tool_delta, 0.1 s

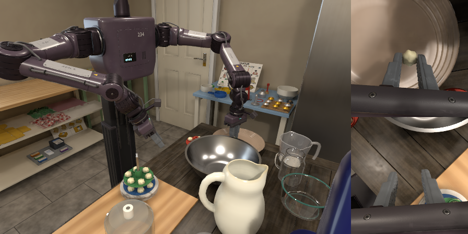R -62 464 755, 51 85 13, 24 0 -97, 35. L 284 556 953, 1 100 0, -80 0 -60, 22. Base. Camera 618, 0 43 90, 100 0 0

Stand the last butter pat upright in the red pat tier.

R500500500 L462536502499499509499 B500500500
